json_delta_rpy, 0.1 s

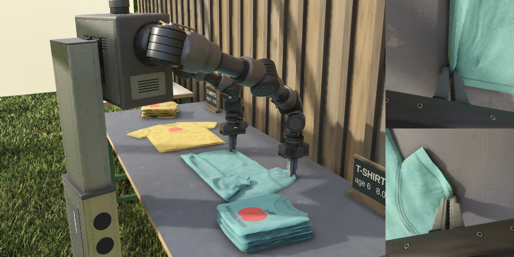R 620 -223 14, -5 1 -100, 97 -22 -5, 3. L 611 142 14, -5 1 -100, -97 24 5, 6. Base. Camera -521 -1296 673, 52 81 -29, 84 -55 -3

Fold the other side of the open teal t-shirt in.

{"right": {"grip": 0.01}, "left": {"grip": 0.01}}
